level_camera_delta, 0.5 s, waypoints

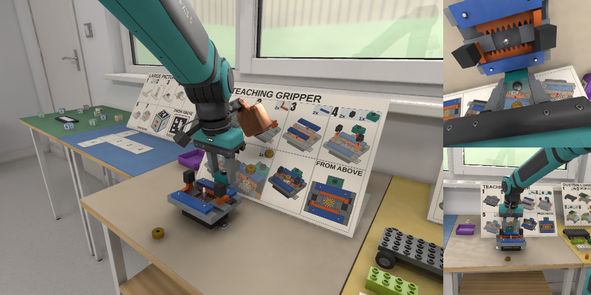R 2 273 546, 12 98 15, -77 0 63, 39. Camera 351, 0 35 94, 100 1 0

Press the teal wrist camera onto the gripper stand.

R500520500500500500461
